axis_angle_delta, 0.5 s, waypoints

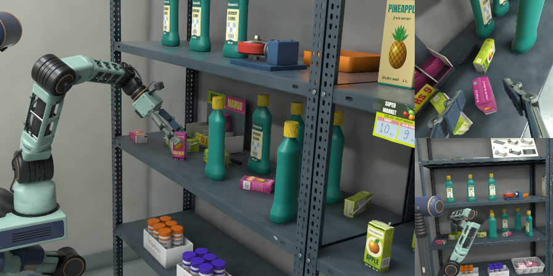R 487 -119 82, 52 -49 -70, -69 -72 -1, 76. Base. Camera -351 -1632 532, 52 82 -25, 85 -53 3

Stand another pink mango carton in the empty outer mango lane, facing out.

position: -0.2 -0.8 0.3; rotation: 0.06 -0.23 0.97 33.2
